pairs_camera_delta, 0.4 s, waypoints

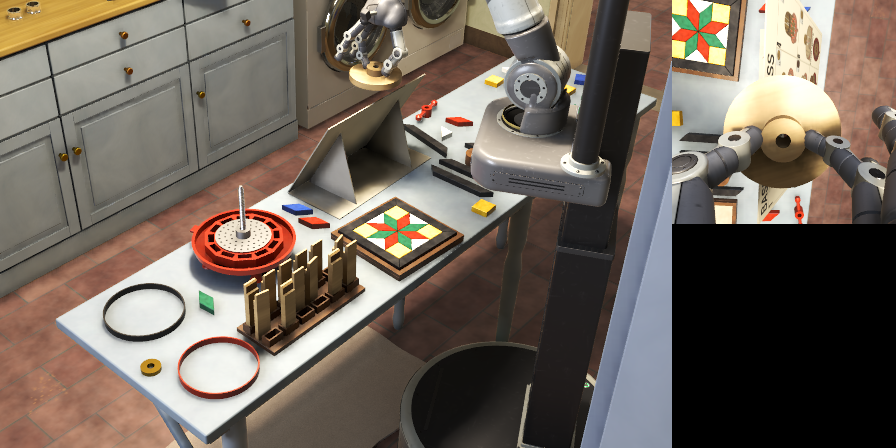R 101 -401 2341, -16 88 46, -76 -40 50, 39, tips 0 -33 176, 30 95 176, 0 29 178, -30 95 176. Base. Camera 2147, 1 -81 -58

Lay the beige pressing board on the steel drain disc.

position x=-84 y=+56 z=-78 rotation rx=+0.0 ry=-22.2 rz=-16.1 grip=-15 thumb thumb_x=+0 thumb_y=+16 thumb_z=-4 middle middle_x=+0 middle_y=-24 middle_z=-8 ring ring_x=+0 ring_y=+1 ring_z=+0 | base forward=+0 left=+0 turn_left=+0.0
